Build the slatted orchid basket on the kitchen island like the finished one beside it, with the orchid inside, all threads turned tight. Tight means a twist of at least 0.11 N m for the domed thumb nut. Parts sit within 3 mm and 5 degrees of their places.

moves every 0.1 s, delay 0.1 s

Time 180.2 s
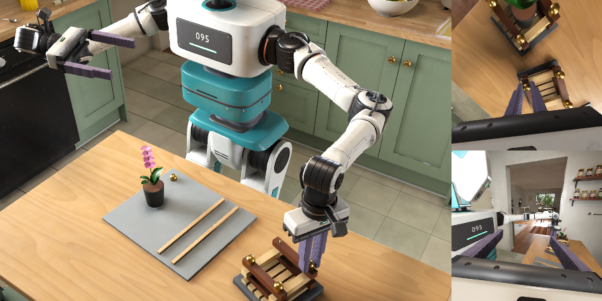C538 R436641526596507473473513405128e379676608 L547716424500600500406500467019e585656487

L499500499500560500500
L499500499500560501500
L499500499500560501500
L499500499500560501500
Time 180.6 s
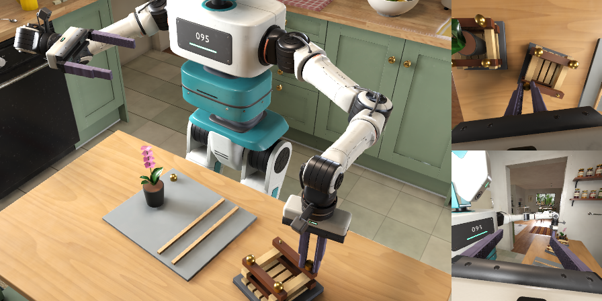C538 R436641526596507473473513405128e379676608 L547716423500600500422500562019e585656487

L499500499500561501500
L499500499500561501500e500495499
L499500500500560500500
L499500500500560500500
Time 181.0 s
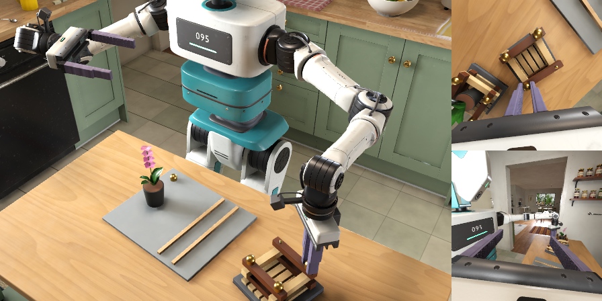C538 R436641526596507473473513405128e379676608 L547716423500600500501500600019e585655488

L498500500500560500500
L499500500500560500500
L499500500500560500500
L499499500500560500500
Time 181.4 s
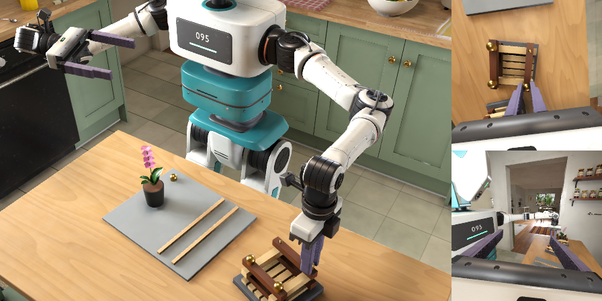C538 R436641526596507473473513405128e379676608 L547716423500600500578500562019e585655488

L499499500501560500500
L499499500500556500511
L499499500500536500500
hold
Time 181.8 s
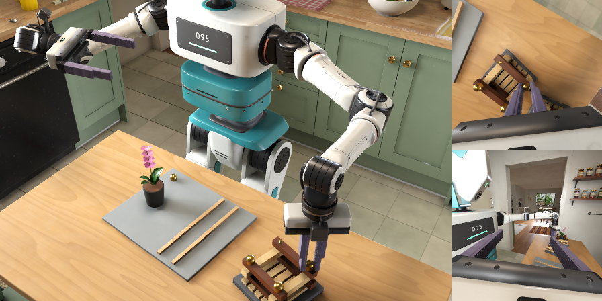C538 R436641526596507473473513405128e379676608 L547716423500600500599500484019e585655488

L500500500500502500500
hold
hold
hold
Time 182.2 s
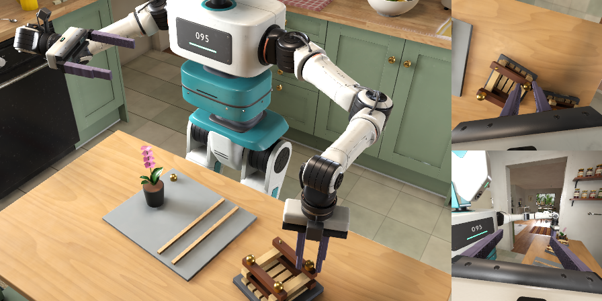C538 R436641526596507473473513405128e379676608 L546716423500600500598500479030e585655487

hold
hold
L500500500500475500500
L500500500500450500500
L500500500500441500500
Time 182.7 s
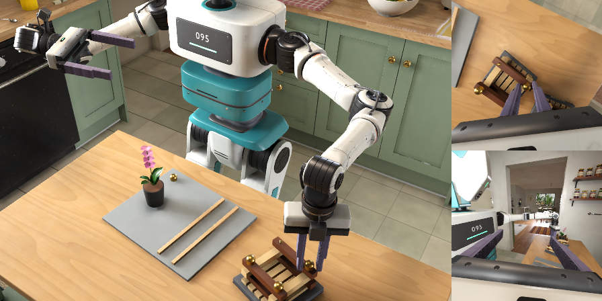C538 R436641526596507473473513405128e379676608 L547716423500600500599500515030e585656488

L500500500500440500500
L500500500500440500500
L500500501500440500500
L500500500500440500500e501498501
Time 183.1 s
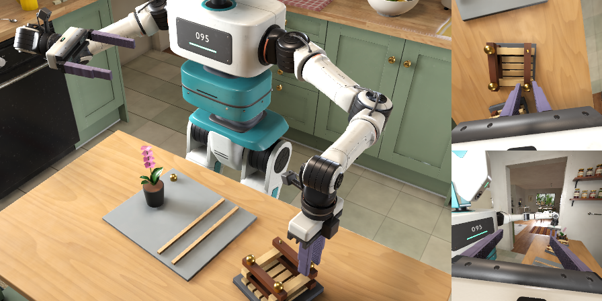C538 R436641526596507473473513405128e379676608 L546716423500600500550500587030e585656487

L500500500500440500500
L500499500500440500500
L500500500500440500500
L500500500500440500500
